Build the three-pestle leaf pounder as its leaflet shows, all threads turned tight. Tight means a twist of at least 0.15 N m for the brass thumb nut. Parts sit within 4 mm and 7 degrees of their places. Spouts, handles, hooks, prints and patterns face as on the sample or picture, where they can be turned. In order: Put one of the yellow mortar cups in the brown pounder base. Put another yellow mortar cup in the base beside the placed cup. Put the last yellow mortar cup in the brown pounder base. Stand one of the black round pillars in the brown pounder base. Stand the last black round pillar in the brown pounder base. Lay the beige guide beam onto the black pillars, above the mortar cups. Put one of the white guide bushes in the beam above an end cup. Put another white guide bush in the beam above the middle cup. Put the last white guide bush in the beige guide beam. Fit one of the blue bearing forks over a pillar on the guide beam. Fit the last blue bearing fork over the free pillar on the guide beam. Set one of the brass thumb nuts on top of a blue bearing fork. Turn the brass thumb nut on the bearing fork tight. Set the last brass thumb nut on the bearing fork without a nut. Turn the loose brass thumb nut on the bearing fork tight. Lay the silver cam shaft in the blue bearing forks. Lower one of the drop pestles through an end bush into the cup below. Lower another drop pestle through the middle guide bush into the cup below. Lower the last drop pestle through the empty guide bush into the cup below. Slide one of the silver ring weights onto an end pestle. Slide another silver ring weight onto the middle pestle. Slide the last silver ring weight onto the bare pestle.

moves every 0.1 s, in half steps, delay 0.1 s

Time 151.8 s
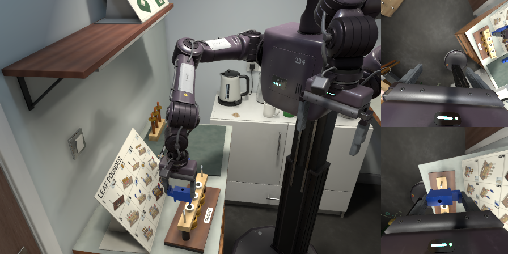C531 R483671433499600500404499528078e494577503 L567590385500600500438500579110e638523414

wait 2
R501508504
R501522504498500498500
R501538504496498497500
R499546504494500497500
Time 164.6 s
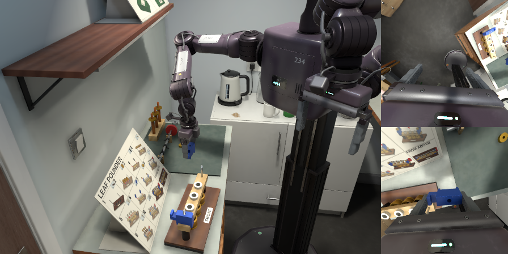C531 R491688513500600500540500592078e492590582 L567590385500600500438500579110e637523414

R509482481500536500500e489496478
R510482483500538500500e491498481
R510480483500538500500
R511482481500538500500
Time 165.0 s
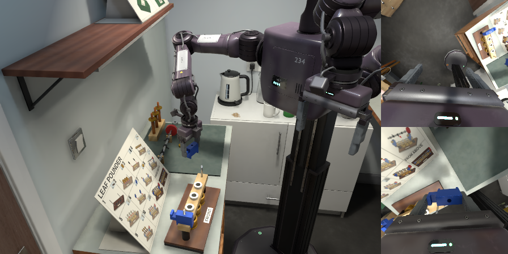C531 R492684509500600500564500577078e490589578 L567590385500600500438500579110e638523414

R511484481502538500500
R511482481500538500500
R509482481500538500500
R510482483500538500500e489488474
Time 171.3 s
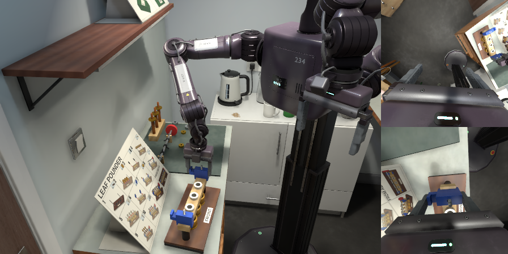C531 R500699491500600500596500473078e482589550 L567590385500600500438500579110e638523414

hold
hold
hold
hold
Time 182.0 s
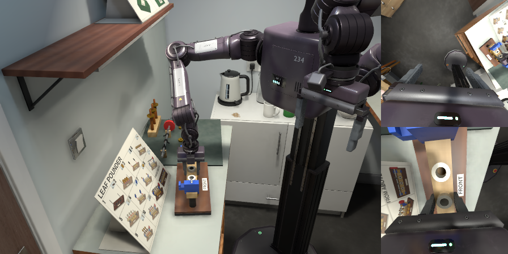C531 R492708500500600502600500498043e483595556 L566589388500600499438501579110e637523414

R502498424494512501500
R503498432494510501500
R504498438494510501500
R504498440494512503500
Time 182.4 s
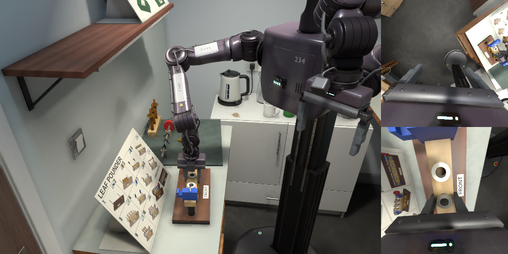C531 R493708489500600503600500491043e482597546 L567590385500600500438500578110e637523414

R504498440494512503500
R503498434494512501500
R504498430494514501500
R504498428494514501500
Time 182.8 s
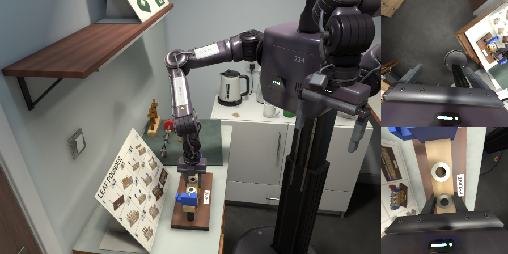C531 R493708482500600503599500486043e483599539 L567589387500600499438501579110e637523414

R503498432494512501500
R503498434492512503500
R504498438492512503500e507502465
R504498440492512503500
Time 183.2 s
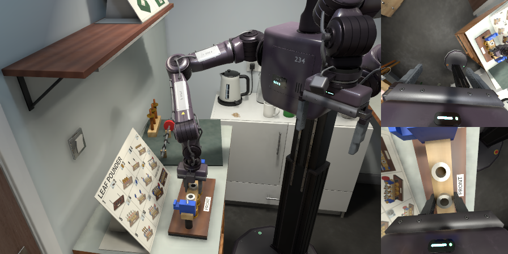C531 R494708473500600504598501480043e484601532 L567590386500600499438500579110e637523414

R504498442492510503500
R503498446492510503500
R504498454
R504498458
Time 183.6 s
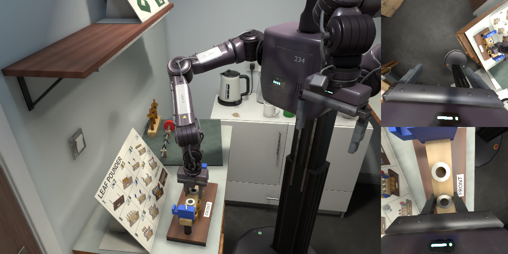C531 R494708466500600504597501476043e486601525 L567589386500600499438501579110e637523414

R503498462
R503498462
hold
hold
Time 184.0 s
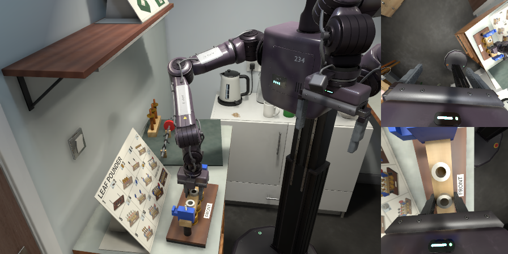C531 R494708465500600504597501475043e486601524 L567589387500600499438501579110e637523414

R503498462492506501514
hold
hold
hold
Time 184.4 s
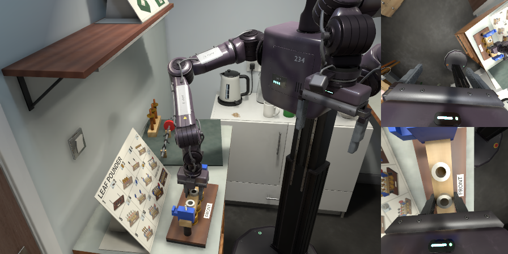C531 R494708465500600504597501475043e486601524 L567589386500600499438501579110e637523414

hold
hold
hold
hold
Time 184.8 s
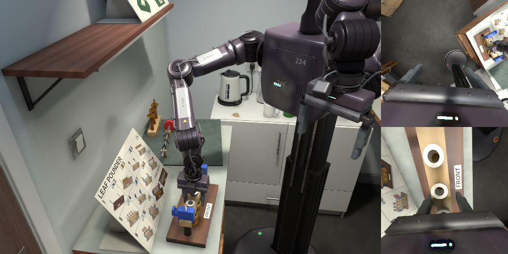C531 R494708459500600501596500473057e486601523 L567590383500600500438500578110e638523414

hold
hold
hold
hold
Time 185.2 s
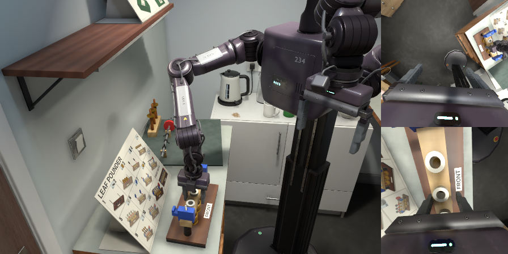C531 R494708461500600500596500473057e486601524 L567589386500600499438500579110e638523414

hold
R497498506
R493494507
R493486505
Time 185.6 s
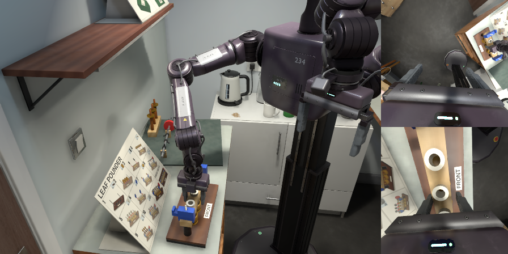C531 R494708460500600501596500473057e486601524 L567590385500600500438500579110e638523414

R497474504
R499450506
R496432514500496500500
R488434547500488500500
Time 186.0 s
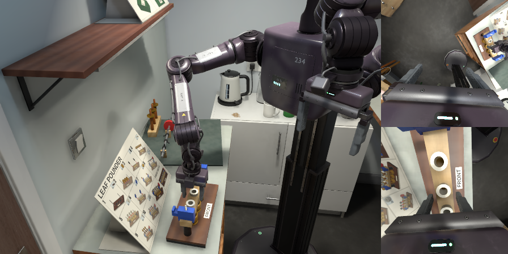C531 R493702461500600500596500473057e485598526 L567590385500600500438500579110e638523414

R477448584500480500500e483460580
R470460601500470500500e488458591
R470466605500464500500
R474474603500462500500
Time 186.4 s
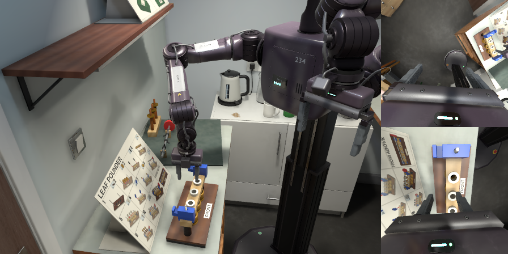C531 R488690476499600500599501488057e481589543 L567590385500600500438500579110e638523414

R476480602500462500500
R478494602500462500500
R480506600502462500500
R482516601502462500500
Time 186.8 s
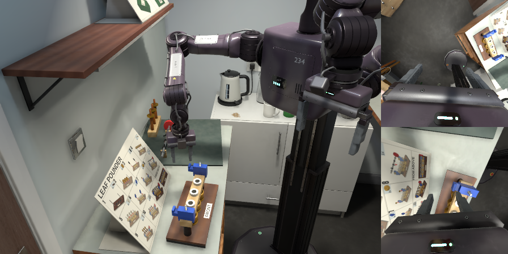C531 R482686499499600499599501517057e485586566 L567590385500600500438500579110e638523414

R484524603500462500500
R486530605500462500500
R488530605500460500500
R490532604500460500500
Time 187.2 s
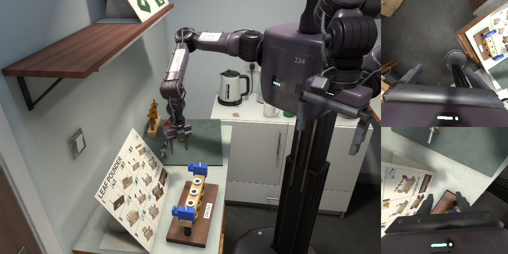C531 R478691521500600499590501544057e493587585 L567590385500600500438500579110e638523414

R492532602500462500500
R494532602500462500500
R496532602500462500500
R498534603502460500500
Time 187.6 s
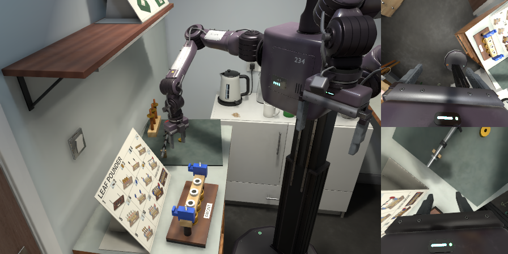C531 R476699544500600499573500568057e505587599 L567590385500600500438500579110e638523414

R500534605502460502500
R502536605500462502500
R504536603500462500500
R507534598500462500500
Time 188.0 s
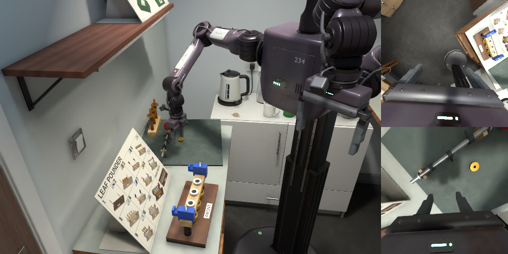C531 R475707567500600500550500587057e514586606 L567590385500600500438500579110e637523414

R507534594500466500500
R507530580500474500500
R506524563500484500500e492494497
R505522541500492502500e487498492
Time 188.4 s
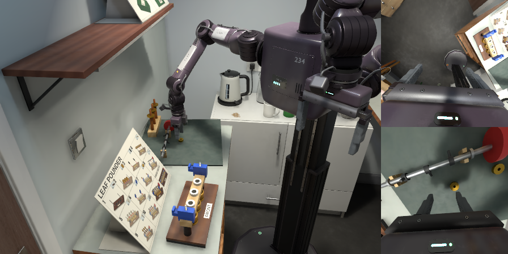C531 R476715588501600500527500596057e517585608 L567590385500600500438500579110e637523414

R505520525500496502500e485502492
R504516513
R503512505
hold
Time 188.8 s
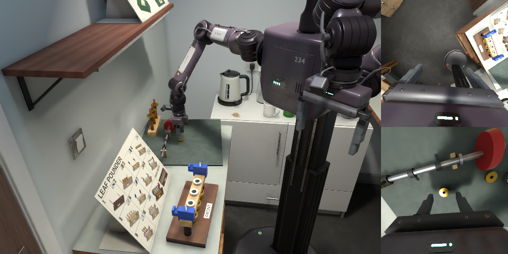C531 R476719594500600499523501597057e514585606 L567590385500600500438500579110e637523414

hold
R502498500
hold
hold
R502508498502498500493
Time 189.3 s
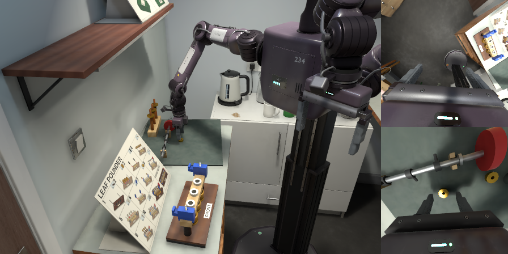C531 R476720595500600499523501597057e513585606 L567590385500600500438500579110e637523414

R503518496
R503524496
R504526499
R504520499
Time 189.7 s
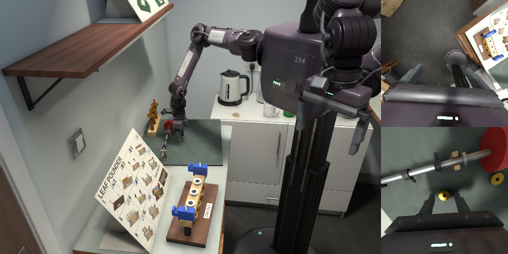C531 R477725594500600500522500597050e510587603 L567590385500600500438500579110e637523414

R502512500
R504506501
hold
hold
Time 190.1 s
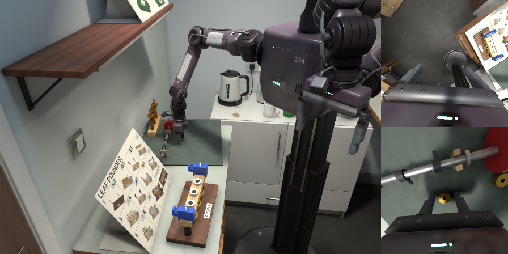C531 R477728594500600500522500597050e508589601 L567590385500600500438500579110e637523414

hold
hold
hold
R500498498
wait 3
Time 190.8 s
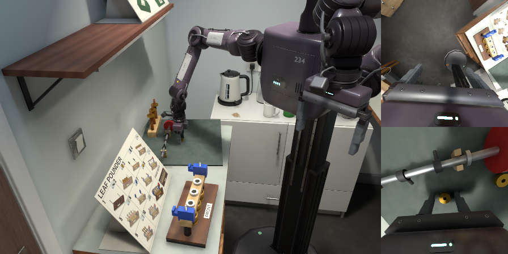C531 R476728594500600500522500597050e508589601 L567590385500600500438500579110e637523414

R502496500500500500474
hold
hold
hold
hold
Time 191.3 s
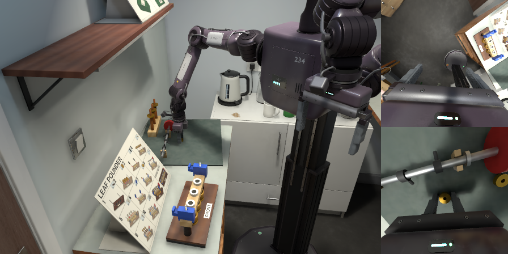C531 R476727594500600500522500597029e508589601 L567590385500600500438500579110e637523414

hold
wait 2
R504488499
R505476495
R503462478500496500500
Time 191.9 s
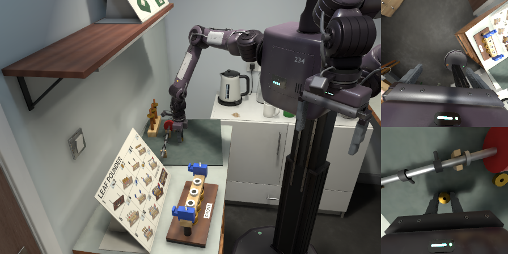C531 R476726594500600500522500597028e508589602 L567590385500600500438500579110e637523414

R504452458500492500500
R507452430500484500500
R510454411500476500500
R507456402500470500500
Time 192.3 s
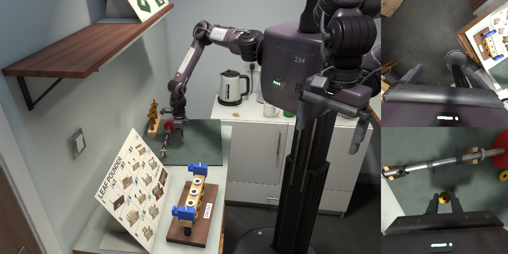C531 R477716582500600500513500599028e513585606 L567590385500600500438500579110e637523414

R507456402500466500500
R509458402500464500500
R509458402500466500500
R509458402500466500500
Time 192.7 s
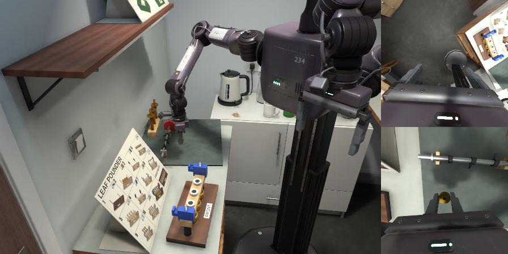C531 R478707560500600500487500599028e512585604 L567590385500600500438500579110e637523414

R509458402500466500500
R509460402500466500500
R510460400500464500500
R510460400500464500500
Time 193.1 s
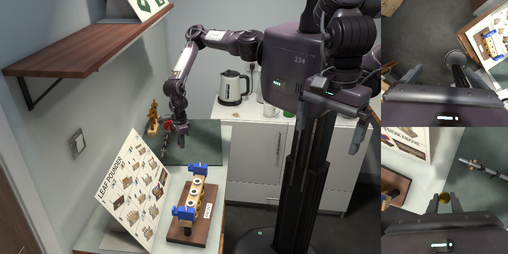C531 R480698539500600500462500592028e504588598 L567590385500600500438500579110e637522414

R509460402500466500500
R510460400500466500500
R510462400500464500500
R510466400500464500500
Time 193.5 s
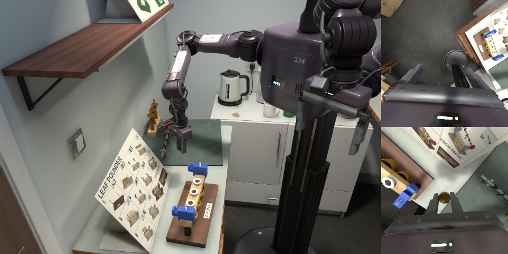C531 R481690517499600500438499578028e494591585 L567590385500600500438500579110e638522414

R510468400500464498500
R508472398500464500500
R510478398498464500500e468484395
R510480398498464500500e474470392
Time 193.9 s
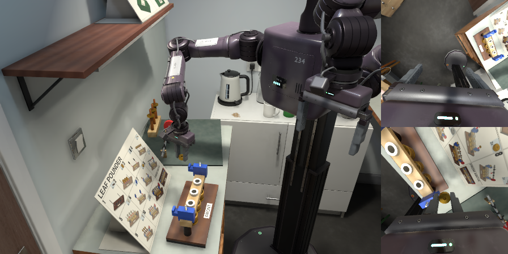C531 R483684494500600500419500558028e485592566 L567590385500600500438500579110e638523414

R508480400500464500500e485470391
R510480400500464500500e493478392
R510482398498464502500e500472395
R510482400498464502500e513470393
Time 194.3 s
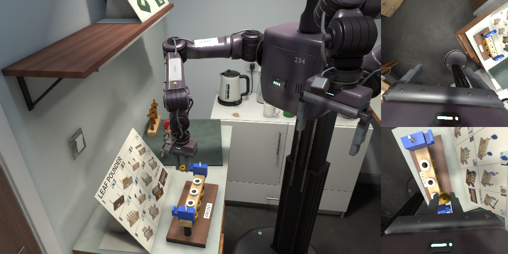C531 R485680471500600501406500533028e481586543 L567590385500600500438500579110e638523414

R508480400500464500500e521466390
R507484406500468500500e528476397
R506484412498470502500
R508488426498476500500
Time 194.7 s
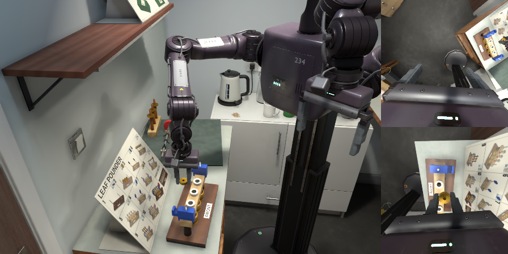C531 R486676449500600501400500508028e485579520 L567590385500600500438500579110e638523415

R506490442498486500500
R503498460498492500500
R502502474
R502504486500498500500
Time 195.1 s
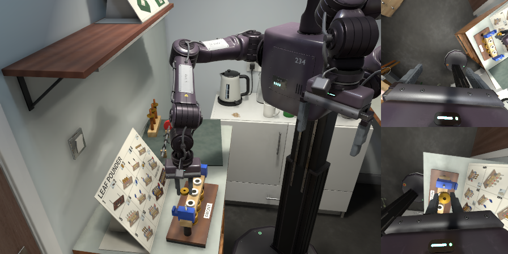C531 R487675437500600500400500497028e491579508 L567590385500600500438500579110e638523415

R503506494
hold
hold
R499498504
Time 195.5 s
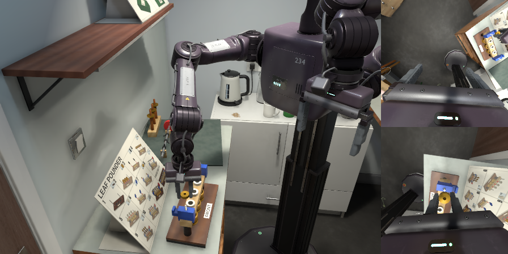C531 R487676435500600500400500497028e493580504 L567590385500600500438500579110e638523415

hold
hold
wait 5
R501498508
hold
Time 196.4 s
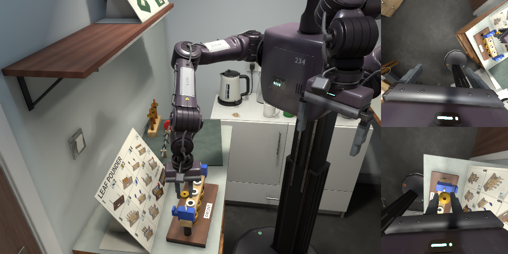C531 R487676435500600500400500497028e493580504 L567590385500600500438500579110e638523414

R501498506
hold
hold
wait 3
R501508504
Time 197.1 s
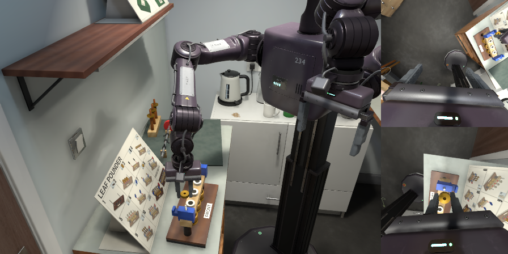C531 R487676435500600500400500497028e492580505 L567590385500600500438500579110e638523414

R501518504
R501532504
R501540504
R501538504
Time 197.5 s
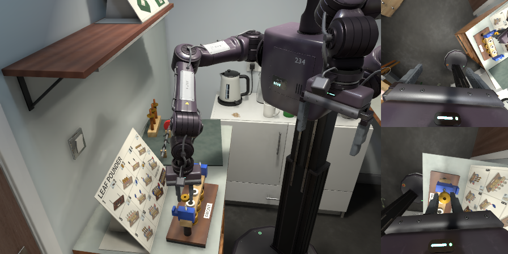C531 R487682436500600500400500497028e493582504 L567590385500600500438500579110e638523414

R501526506500500502500
R501518504
R501512504
R501512504
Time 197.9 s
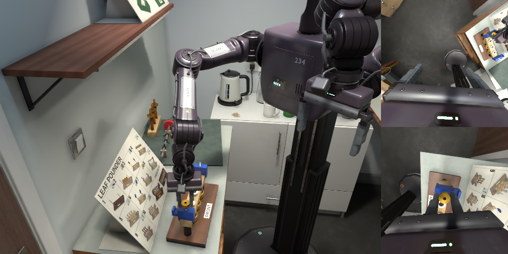C531 R487688436499600500400499497028e493586503 L567590385500600500438500579110e638523414

R501514504
R502514502
R500510502
hold
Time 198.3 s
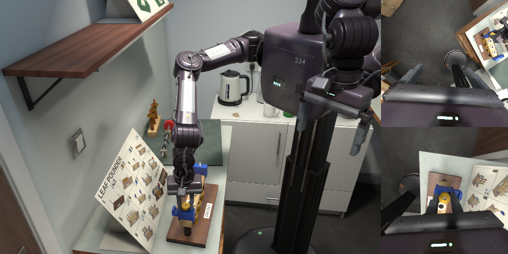C531 R487691436499600500400499497028e494588502 L567590385500600500438500579110e638523414

hold
hold
R501504504500510500500
R501504504500526500500
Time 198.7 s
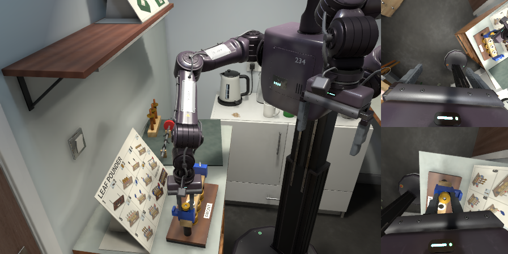C531 R487691436499600500400499498028e494588502 L567590385500600500438500579110e638523414

R501504504500560500500
R499504504500592500500
R499504504500608500500
R501502504500610500500
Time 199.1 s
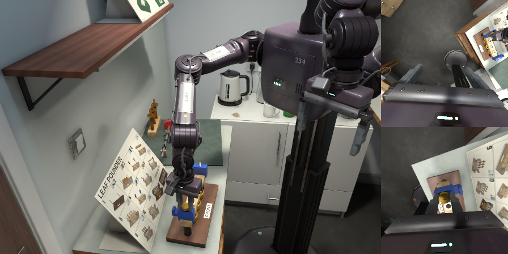C531 R487691436500600501412499548028e494591503 L567590385500600500438500579110e638523414

R501502504500610500500e503522505
R501502504500610500500e504510501
R501502504500610500500e504504499
R501502504500612500500e503504496
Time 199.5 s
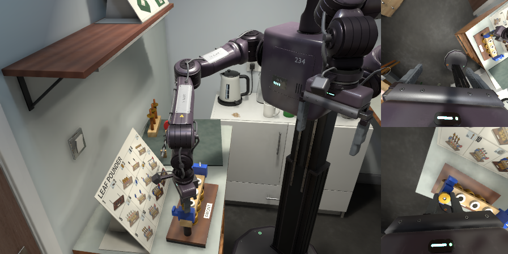C531 R487691436500600501476499597028e493595504 L567590385500600500438500578110e638523414

R501502504500612500500e503504496
R503502505500610500500e503500496
R503502505500610500500e503504496
R503502505500610500500e502504498
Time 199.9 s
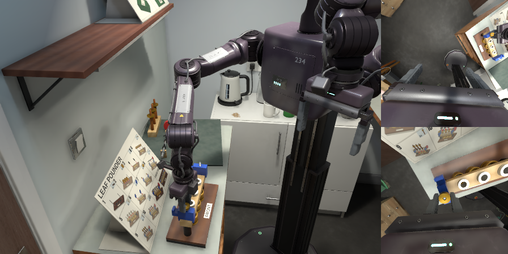C531 R487691436501600500555499583028e493595505 L567590385500600500438500578110e638523414

R504502503500610500500
R504502503500610500500
R504502503500610500500e504520499
R504502503500610500500
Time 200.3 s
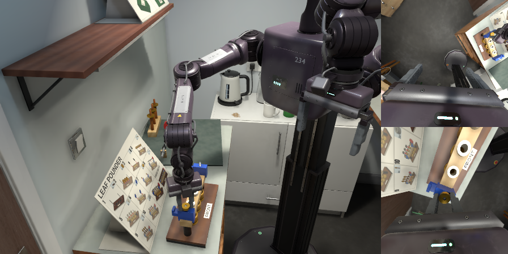C531 R487691436501600500599499515028e493598506 L567590385500600500438500579110e638522414

R504502503500610500500
R502502502500610500500e505512495
R502502502500610500500
R502502502500606500500
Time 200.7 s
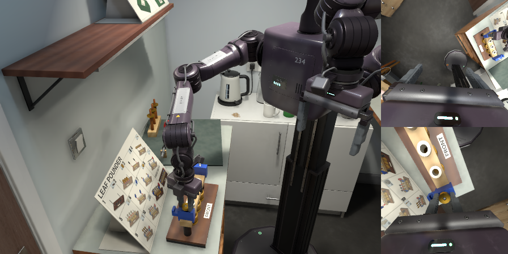C531 R487691436500600499578500438028e493601507 L567590385500600500438500579110e638523414

R502502502500576500500
R502502502500542500500
R502502502500518500500e503496492
hold
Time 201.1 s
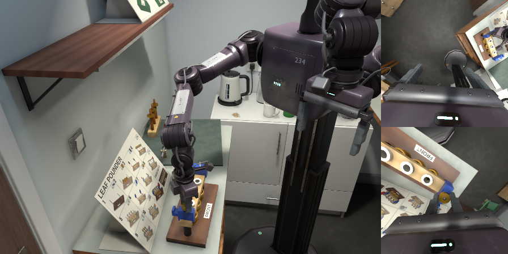C531 R488691436500600499541499409028e494604508 L567590385500600500438500579110e638523414

hold
hold
R502502502500500500510
R502502502500500500508
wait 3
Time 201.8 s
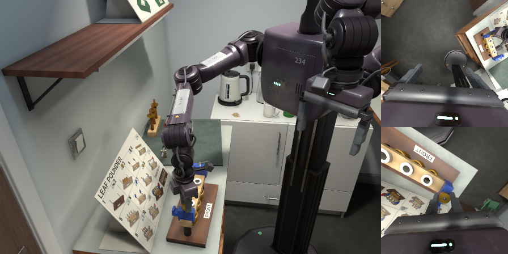C531 R488691436500600499540499408032e493603507 L567590385500600500438500579110e638523414

hold
hold
hold
hold
